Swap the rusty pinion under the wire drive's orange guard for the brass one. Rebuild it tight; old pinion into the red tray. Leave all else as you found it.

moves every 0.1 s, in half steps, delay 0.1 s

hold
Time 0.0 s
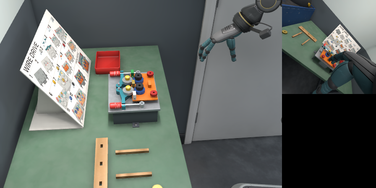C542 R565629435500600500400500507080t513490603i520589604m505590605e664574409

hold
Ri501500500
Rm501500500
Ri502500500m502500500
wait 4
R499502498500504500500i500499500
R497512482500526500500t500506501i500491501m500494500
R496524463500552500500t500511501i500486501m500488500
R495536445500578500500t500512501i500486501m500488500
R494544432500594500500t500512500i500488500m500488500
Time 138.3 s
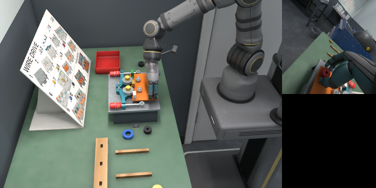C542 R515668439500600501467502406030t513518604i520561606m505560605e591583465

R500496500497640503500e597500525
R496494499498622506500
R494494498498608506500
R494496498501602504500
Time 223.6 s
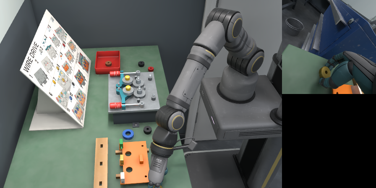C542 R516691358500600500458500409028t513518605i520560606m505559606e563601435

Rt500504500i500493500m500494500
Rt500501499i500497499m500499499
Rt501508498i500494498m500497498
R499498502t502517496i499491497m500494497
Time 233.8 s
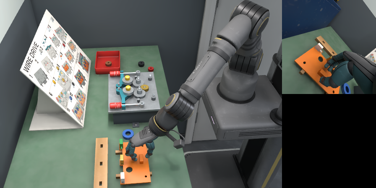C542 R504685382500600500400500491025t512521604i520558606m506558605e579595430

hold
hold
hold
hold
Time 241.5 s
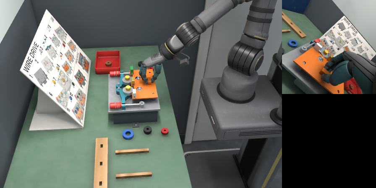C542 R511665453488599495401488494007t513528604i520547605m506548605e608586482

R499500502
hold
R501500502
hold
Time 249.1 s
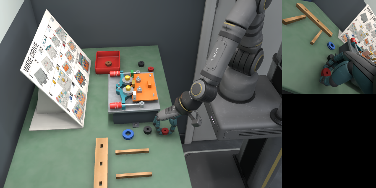C542 R525691414500600500402499518021t513520605i520553606m505554606e586585450

R498488501t502520494i499491497m500494497
R498462501500498500500t502520494i498490497m500492497
R495436503500492500500m500491496
R487410509500474500500
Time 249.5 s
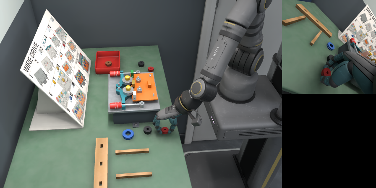C542 R525688414499600500401499517018t513523604i520553606m505554606e589584453

R477396516501454498500i498489496
R469408522501436498500
R462430525500424500500e531498567
R458450526499418502500e508500560
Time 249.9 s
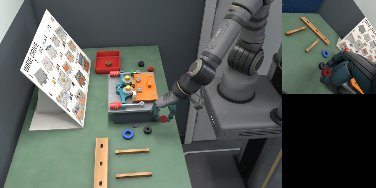C542 R522674416501600500400501494018t513522604i520552606m506554605e597582464

R458462526499418502500e488504559
R459472528499418502500
R461480529499418502500
R461486529499418502500e444518567
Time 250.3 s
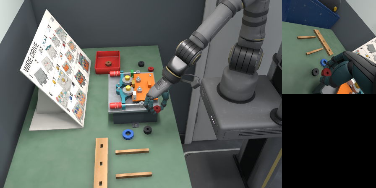C542 R516668419500600500412501452018t513522605i520552605m506554605e594583473

R464486532499408502500e425532591
R468486539500386500500e400562622
R478488548500362500500e381592637
R491492556501348498500e373610620
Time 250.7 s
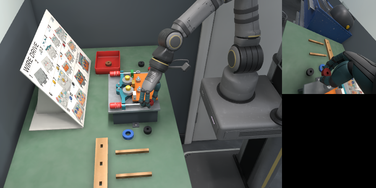C542 R510664424499600500447500415018t513522605i520552605m506554605e581590490

R506492560501340498500e379612583
R520490562501340498500i499491497m499492497e390600544
R527488559500342500500e403584512
R527490553500350500500e414566488
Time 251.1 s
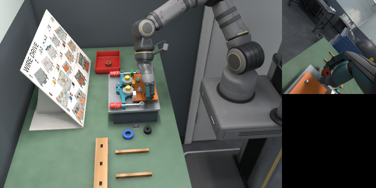C542 R512663432500600500528500404018t513522605i520552606m505554605e564606501

R522496541500358500500
R513506527502368499500
R506514514502390499500
R502516507502428499500
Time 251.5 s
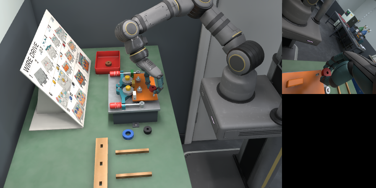C542 R515663438500600499586499449018t512522604i521552606m505554605e552614496

R499512504502462501500
Rt503517495m500493497
R499502502t502514496i498493498m500494498
hold
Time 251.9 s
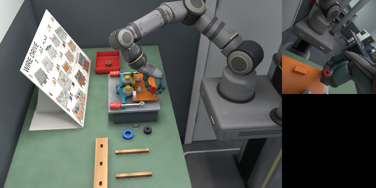C542 R515665439501600500595499470018t512522604i521552606m505554605e549616493

hold
hold
R499500502
R501502502
R503506503
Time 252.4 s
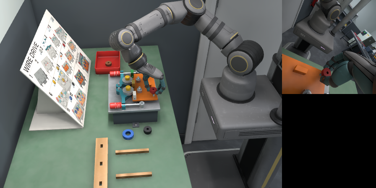C542 R515665439500600500596500470018t513522604i520553606m505554605e549616493

R503510503
R501512502
R500512500
R500512500
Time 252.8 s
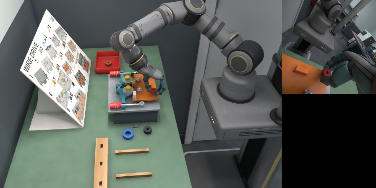C542 R515666439500600500595500470018t513522604i520553606m505554605e549617494

hold
hold
hold
hold
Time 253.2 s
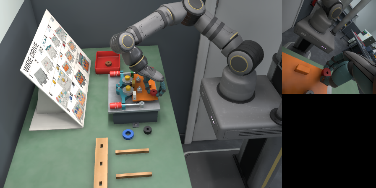C542 R516668439500600500596500470018t513522604i520553606m505554606e549617494

R500500500500548500500
R500500500500598500500t502515496i499491497m500493497
R500498500500640500500t502516495e594450566
R501498498500658500500t503517495i498490497m500492497
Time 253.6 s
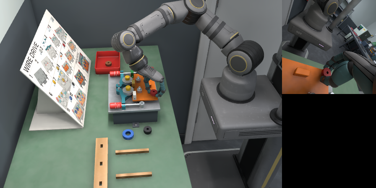C542 R516668439500600500584500445018t512522604i521552606m505554605e555614500

R501498498498666499500t504519494m500491497
R499498498498668499500t504521493i497489496m500490496
R499498498498668499500t504522493i498488496
R499498498498666499500
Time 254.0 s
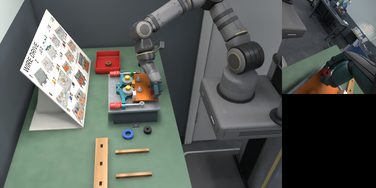C542 R516668439500600501513501401018t513522604i520552606m505554605e577601504

R498498499498662501500
R498502501498654501500e624414375
R498504501498640499500e596434371
R498506499498626499500e571456381
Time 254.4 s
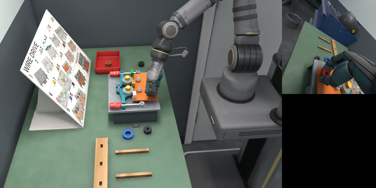C542 R515667439499600501433500426017t513522605i521551606m505554605e597587488

R498506499498614499500
R498506499498610499500
R498506499498610499500
R498504499498612499500
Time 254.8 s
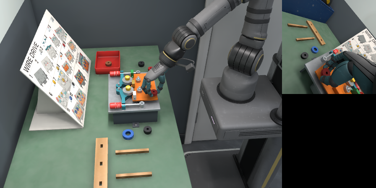C542 R515667439500600501402500478017t513523605i522551606m505554605e604583471

R498504499499624502500
R498502501501642502500
R498502501501656502500
R498502501501664502500
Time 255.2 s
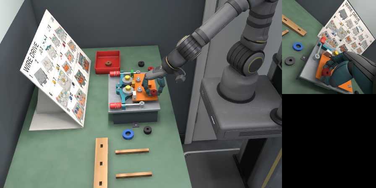C542 R515668439501600500410501543017t512523605i522551606m505554605e597582462

R498502501501666502500
R499502502502668501500e381532434
R499502502502668501500t506522492
R501502502502668499500
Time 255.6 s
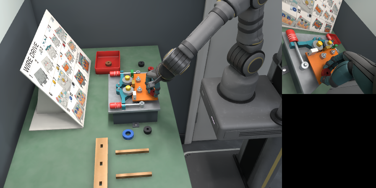C542 R515668439500600499476501597017t512523605i521551605m505554605e580586453

R501502502502668499500
R502502501501668496500
R500502500501636496500
R500502500501588496500
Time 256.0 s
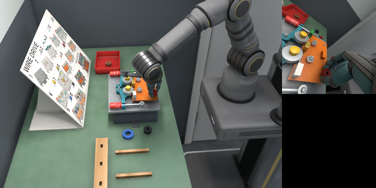C542 R515668439499600500560501580017t513523604i521551606m505554605e566593448

hold
hold
R498502499498506499500
hold
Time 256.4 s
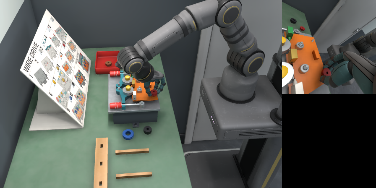C542 R515668439500600501580499560017t513523604i521551606m505554605e564594448

R499500502500500500500
hold
hold
hold
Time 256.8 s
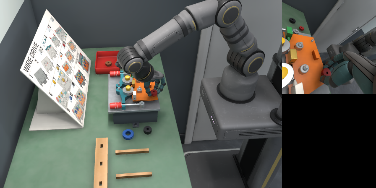C542 R515668439500600501580499560017t513523604i521551606m505554605e564594448

hold
R498502501498500499500t503513497i498494498m500495498
R498502499498492499500t500501500i500499500m500499500
R498500499498452499500t500499500i500501500m500501500
R499500498498402499500t500499500i500502500m500501500
R501498496498364499500t500498500i500502500m500502500
R501496496498344499500t500498500i500503500m500502500
